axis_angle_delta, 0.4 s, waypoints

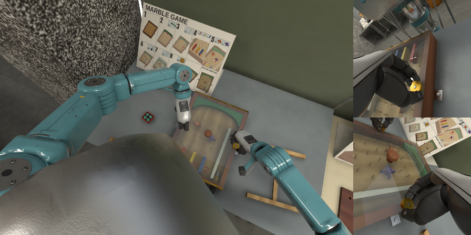R 416 -133 72, -1 0 -100, 79 61 -1, 18, tips 14 29 124, 24 63 125, 5 62 124. L 420 110 72, 0 -1 -100, 79 61 0, 18, tips 14 -30 124, 25 -63 125, 6 -63 125. Base. Camera 138 16 808, 37 15 -92, 41 -91 1

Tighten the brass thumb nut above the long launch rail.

right position: 0.0 0.2 0.1; rotation: 0.00 -0.01 -1.00 49.5; gripper: 0.4; thumb: 0.4 2.0 -0.6; index: -0.2 -0.9 -0.3; middle: 0.1 -0.7 -0.3
left position: -0.1 0.1 0.0; rotation: 0.01 -0.01 -1.00 49.4; gripper: 0.4; thumb: 0.4 -1.9 -0.6; index: -0.2 0.9 -0.3; middle: 0.0 0.9 -0.4
base: 0.0 0.0 0.0
